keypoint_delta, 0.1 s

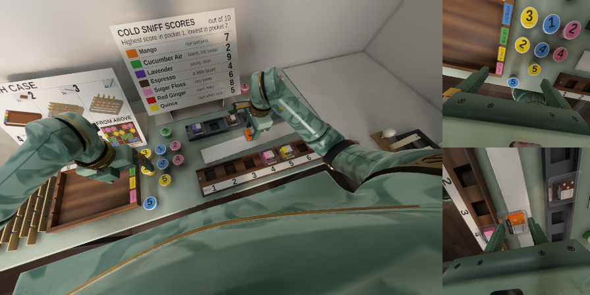R 116 468 315, 0 100 1, -31 -1 95, 48. L -274 432 138, 0 100 0, 95 0 30, 110. Base. Camera 573, 0 89 46, 100 0 0

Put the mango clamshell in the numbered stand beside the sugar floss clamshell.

R498501444498500503501502491 L500500500500500500500500500 B500500500
